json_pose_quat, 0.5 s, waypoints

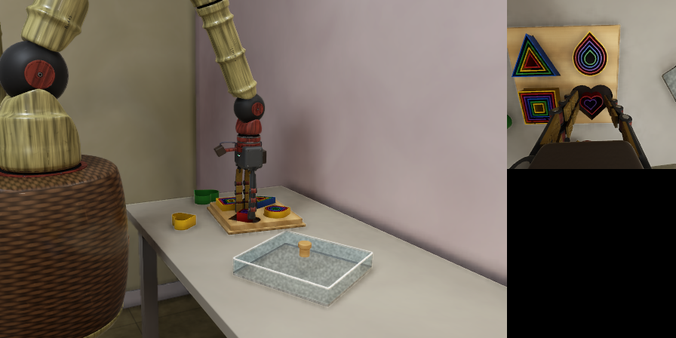R 552 29 48, 0 0 -100, -18 -98 0, 55. Base. Camera -90 -1054 446, 51 83 -22, 86 -52 2
{"arm": {"position": [0.552, 0.029, 0.048], "rotation": [0.001, -0.996, 0.092, 0.002], "gripper": 0.055}, "base": [0.000, 0.000, 0.000]}

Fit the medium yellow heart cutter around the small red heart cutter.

{"arm": {"position": [0.543, 0.034, 0.071], "rotation": [0.001, -0.997, 0.072, 0.002], "gripper": 0.073}}
